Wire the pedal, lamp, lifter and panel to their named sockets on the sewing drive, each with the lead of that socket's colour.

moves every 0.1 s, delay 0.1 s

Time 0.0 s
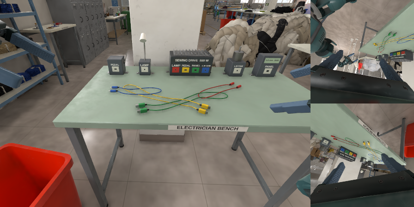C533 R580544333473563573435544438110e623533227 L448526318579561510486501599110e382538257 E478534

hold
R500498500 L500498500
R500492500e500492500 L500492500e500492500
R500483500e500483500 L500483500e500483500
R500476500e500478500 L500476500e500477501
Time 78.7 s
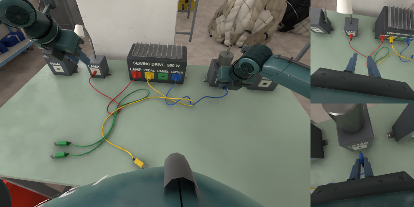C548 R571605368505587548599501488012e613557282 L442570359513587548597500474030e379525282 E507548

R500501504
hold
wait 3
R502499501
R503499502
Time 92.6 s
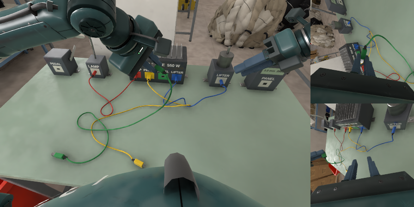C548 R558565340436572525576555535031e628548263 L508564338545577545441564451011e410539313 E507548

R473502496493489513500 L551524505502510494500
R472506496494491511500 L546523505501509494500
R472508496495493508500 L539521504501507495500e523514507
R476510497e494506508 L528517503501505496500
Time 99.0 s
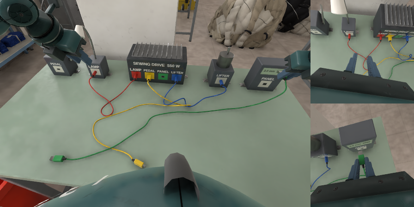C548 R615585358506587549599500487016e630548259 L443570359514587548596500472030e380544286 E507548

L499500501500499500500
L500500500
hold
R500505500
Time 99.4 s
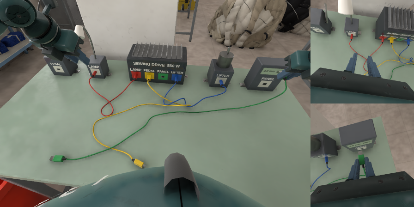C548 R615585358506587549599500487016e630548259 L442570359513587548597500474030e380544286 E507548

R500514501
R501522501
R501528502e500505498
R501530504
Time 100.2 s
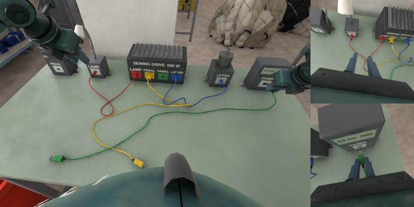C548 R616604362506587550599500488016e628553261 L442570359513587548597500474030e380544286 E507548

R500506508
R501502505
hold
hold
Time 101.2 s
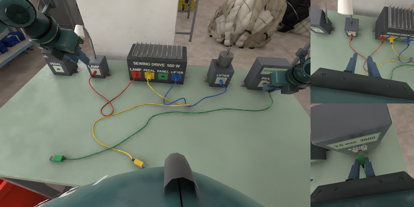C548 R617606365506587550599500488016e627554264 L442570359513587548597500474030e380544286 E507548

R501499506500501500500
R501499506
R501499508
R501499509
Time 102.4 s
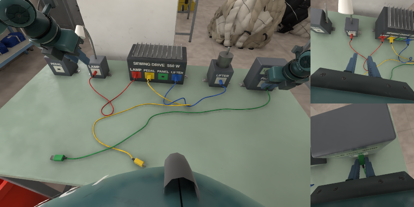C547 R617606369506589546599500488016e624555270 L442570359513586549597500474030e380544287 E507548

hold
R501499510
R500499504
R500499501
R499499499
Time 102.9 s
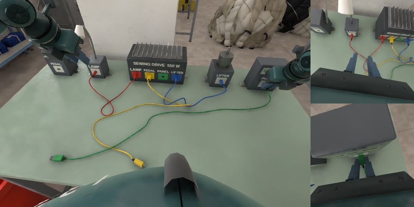C548 R617606368506588547599500488016e625555267 L442570359513587548597500474030e380544286 E507548

hold
hold
hold
R499498499501500500514
hold
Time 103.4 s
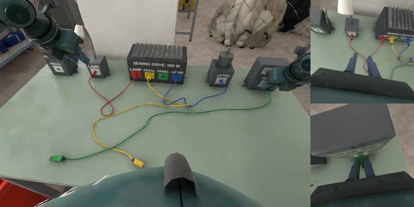C548 R617606368506587549599500488016e625555266 L442570359513587548597500474030e379544286 E507548

hold
R500500500500500500500
R499494498
R497482493
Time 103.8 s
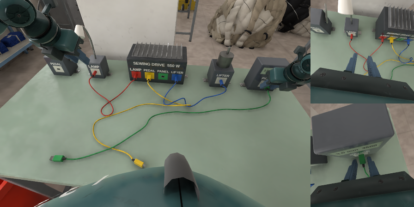C548 R617605368506587549599500488030e625555266 L442570359513587548597500474030e380544286 E507548

R488473486500497500500e508487490
R474471479500492500500
R461476475500488500500
R454482475500486500500
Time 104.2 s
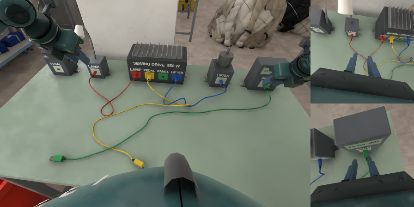C548 R609594361503586550600500495030e629550261 L442570359513587548597500474030e380544286 E507548

R451487476500484500500
R449491477500483500500
R447493478499483500500
R447494480499484500500
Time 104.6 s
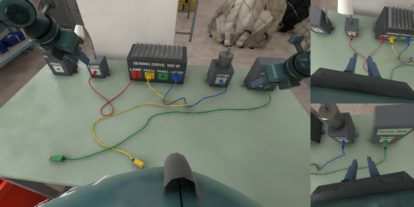C548 R588589351491586550598499518030e630550259 L442570359513587548597500474030e380544286 E507548

R447495480500484500500e496498510
R447496480500484501500
R447497481500484501500
R446498482500484501500
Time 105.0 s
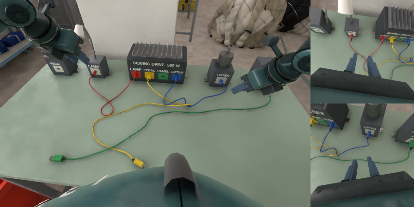C548 R566587343480586546592500540030e627550264 L442570359513587548597500474030e380544286 E507548

R447498482500484500500
R447498481500483500500
R447498482500483500500
R446499482500484500500
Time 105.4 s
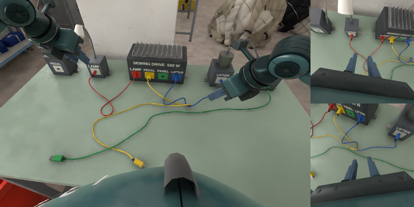C548 R543586335469586540579500561030e621552274 L442570359513587548597500474030e380544286 E507548

R446499482500484500500e476502529
R447500482500484501500e474501528
R447500483500484501500
R447500483500484501500
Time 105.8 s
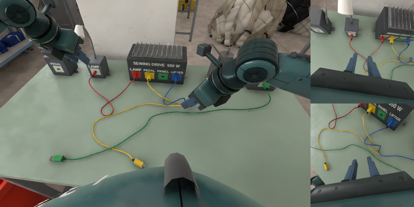C548 R520586328461586532563500578030e609553287 L442570359513587548597500474030e380544286 E507548

R447499483500484500500
R447500483500484500500
R447500483500484500500
R447501483500484501500
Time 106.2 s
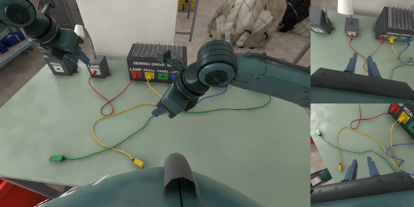C548 R498586321454586522543500590030e593555298 L442570359513587548597500474030e380544286 E507548

R447501483500484501500
R447501484500484501500
R450500485500485500500
R455500486500486500500e460496509
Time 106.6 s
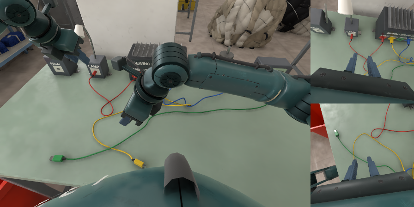C548 R475586314450586510521500598030e573555304 L442570359513587548597500474030e380544286 E507548

R464500488500489501500
R474500492501493501500
R484501495500496500500
hold
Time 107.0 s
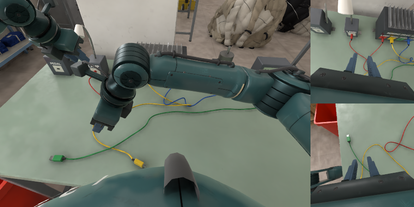C548 R461586309449586504507500600030e562554306 L442570359513587548597500474030e380544286 E507548

R499500500
hold
hold
B500502500
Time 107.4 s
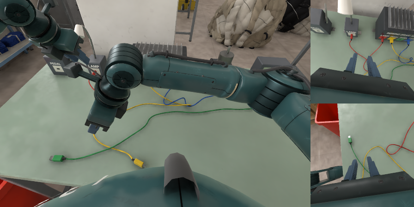C548 R460586309449586503506500600030e562554306 L442570359513587548597500474030e380544286 E507548

B498507500
B494514500
B490521500
B488527500
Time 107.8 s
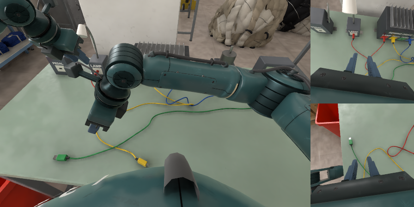C548 R460586309449586503506500600030e562554306 L442570359513587548597500474030e379544286 E507548

B487532500
B486534500
B485534500
B486532500
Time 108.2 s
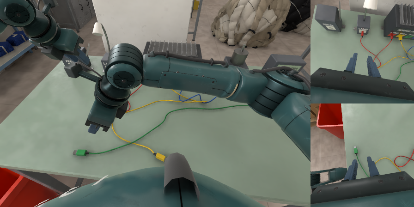C548 R460586309449586503506500600030e562554306 L442570359513587548597500474030e380544286 E507548

B487529500
B490524500
B493518500
B496510500
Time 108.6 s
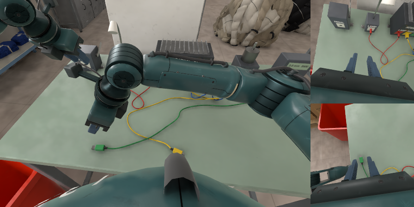C548 R460586309449586503506500600030e562554306 L442570359513586548597500474030e380544286 E507548

hold
hold
hold
hold
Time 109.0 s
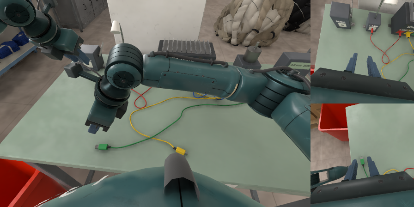C548 R460586309449586503506500600030e562554306 L442570359513587548597500474030e379544286 E507548

hold
hold
R501514499
R501528498
R501537498
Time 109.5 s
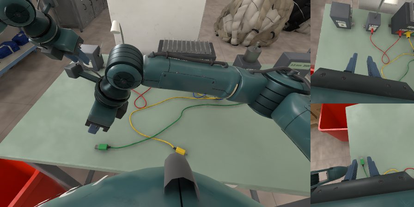C548 R460590309449586503506500600030e562557305 L442570359513587548597500474030e380544286 E507548

R500538499 L501501500
R500533500
R500523500
R500511500
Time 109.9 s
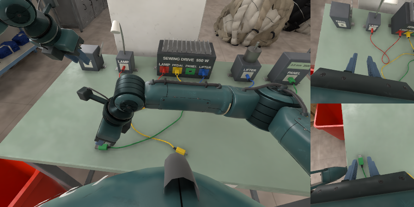C548 R460604309449586503506500600030e563564303 L442570359513587548597500474030e380544286 E507548

hold
hold
R500500500
R500501499500500500503
R500506496500500497500
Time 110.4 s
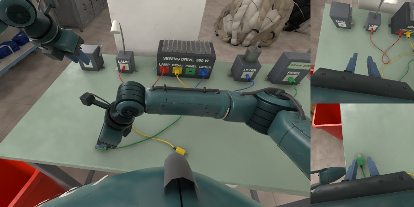C548 R460606309449586503506500600031e563565303 L442570359513587548597500474030e380544286 E507548

R500511492500499494500
R499513494500499495500
R499513497500500497500
R500510499
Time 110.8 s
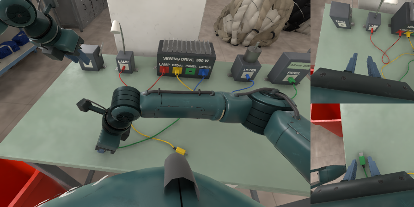C548 R460611306454589503506500600033e560565303 L442570359513587548597500474030e380544286 E507548

R500506500
R500504500
hold
hold
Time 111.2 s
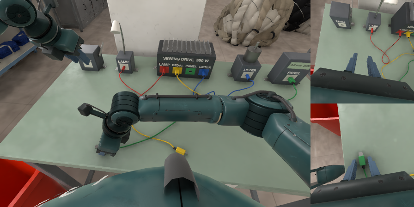C548 R460613306455589503506500600033e560566302 L442570359513587548597500474030e380544286 E507548

hold
R500500500500500500467
hold
hold
hold
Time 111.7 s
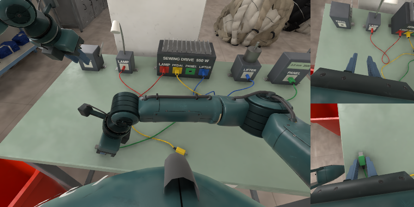C548 R460613306455589503506500600017e560566302 L442570359513587548597500474030e380544286 E507548

hold
hold
R501492501
R503479502500502500500
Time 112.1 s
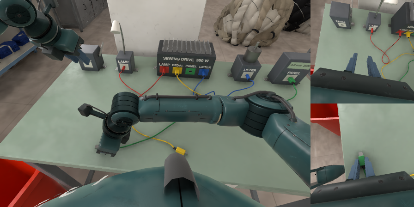C548 R460612306455589503506500600016e560566303 L442570359513587548597500474030e380544286 E507548

R510469509500508501500
R521464519500516501500e519480505
R531467529500523501500
R537473534500525501500
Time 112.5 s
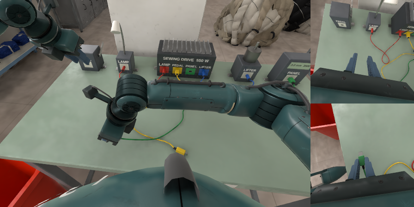C548 R468599313455589512526500596016e567559304 L442570359513587548597500474030e380544286 E507548

R541481537500525501500
R543485539501525501500
R543487539501526501500
R543490539501526500500
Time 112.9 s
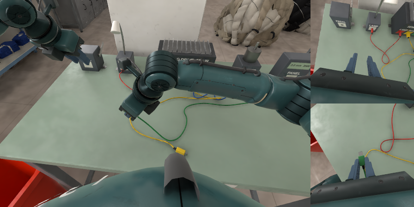C548 R486591329461588528560500580016e581556302 L442570359513587548597500474030e380544286 E507548

R543491539501526500500
R544492539501525501500
R545493540501525501500e519492494
R544494540501525500500
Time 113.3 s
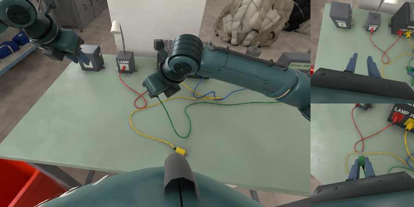C548 R505588346474587541585500553016e590554300 L442570359513587548597500474030e380544286 E507548

R543494540501525500500
R544495539501525500500
R544495540501526500500
R543496540502526500500
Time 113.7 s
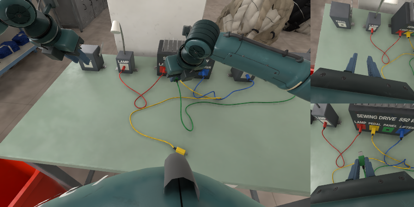C548 R524586363491587549598500518016e593551299 L442570359513587548597500474030e380544286 E507548

R540497539502523500500
R534497535501519500500e496493503
R526498530501514500500
R516499523
